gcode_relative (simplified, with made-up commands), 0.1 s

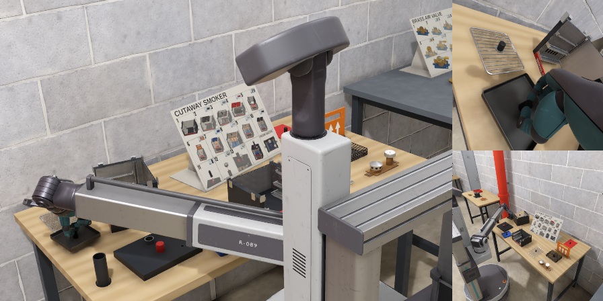R 723 412 24, -2 3 -100, 60 -80 -3, 0, tips 18 34 104, 19 60 105, 7 32 74, -8 28 68, -17 30 58. Base. Camera -797 844 959, 76 -50 -41, -57 -82 -6

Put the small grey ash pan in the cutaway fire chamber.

G91 G1 X2.0 Y1.3 Z11.4 A0.0 B0.0 C3.0 S0.3
M100 (middle) 0.0 0.4 -1.5
M100 (ring) 0.2 0.1 -1.9
